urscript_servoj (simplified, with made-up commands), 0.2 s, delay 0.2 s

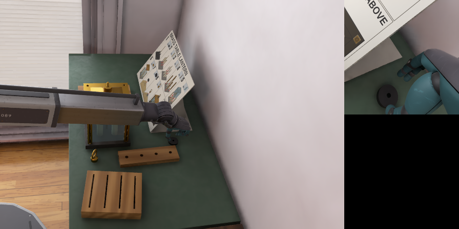R joints 3 77 271 17 -42 -28, 883 2 823, 0 0 -100, 96 27 0, 55, tips 15 13 122, 24 82 123, 6 83 123, -8 31 78, -19 32 70. Torso joints 697. Base. Camera 309 -893 1906, 38 64 -67, 91 -39 15
servoj([0.0582, 1.3373, 0.271, 0.2944, -0.7376, -0.4847])
rq_move(105)
set_thumb([0.015, 0.013, 0.122])
set_index([0.024, 0.082, 0.123])
set_middle([0.006, 0.083, 0.123])
set_ring([-0.008, 0.031, 0.078])
set_little([-0.019, 0.032, 0.070])
set_torso([0.697])
set_base([0.000, 0.000, 0.0000])

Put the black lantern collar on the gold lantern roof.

servoj([0.0553, 1.3262, 0.273, 0.2898, -0.7265, -0.4836])
rq_move(123)
set_thumb([0.015, 0.016, 0.122])
set_index([0.024, 0.078, 0.123])
set_middle([0.006, 0.079, 0.123])
set_little([-0.018, 0.032, 0.070])
set_base([0.000, 0.000, 0.0001])
